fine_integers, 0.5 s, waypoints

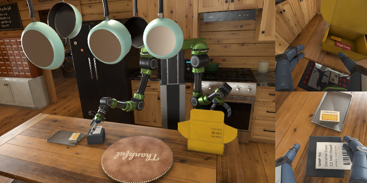R 533 -656 1027, 8 -58 -81, -98 -18 4, 116, tips 0 -67 146, 12 66 146, -12 66 147. L 463 309 1090, 79 1 -62, 0 -100 -1, 89, tips 0 54 145, 12 -52 146, -12 -53 147. Base. Camera 1869 -138 1818, -93 -10 -35, -8 99 -7
53309,-65637,102652,20382,-16798,6273,11627,0,-6709,14559,1152,6610,14644,-1151,6647,14666,46307,30865,108960,-28203,12,-13700,8897,0,5366,14513,1151,-5224,14645,-1152,-5258,14662,0,0,0

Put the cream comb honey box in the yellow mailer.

50072,-78915,101978,18277,-18422,6172,11667,0,-6716,14553,1152,6606,14671,-1152,6656,14659,46309,30809,108977,-28211,0,-13696,8884,0,5343,14494,1152,-5251,14623,-1151,-5210,14668,-5,-11,0
